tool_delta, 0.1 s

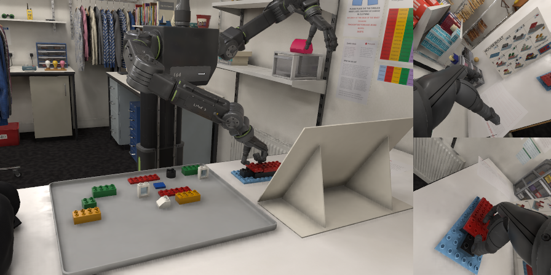R 179 428 1110, 1 100 1, 92 -1 38, 19, tips 14 17 90, 14 61 91, 5 36 62, -8 34 56, -18 33 50. L 405 47 1321, 0 100 0, -59 0 81, 81, tips 13 10 103, 18 -89 104, 3 -89 105, -11 -90 102, -24 -88 86. Base. Camera 471, 1 29 96, 100 -5 0

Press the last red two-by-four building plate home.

R500498500503500522497t500501500i500495500m500500500r500500500l500500500 L500500500 B500500500
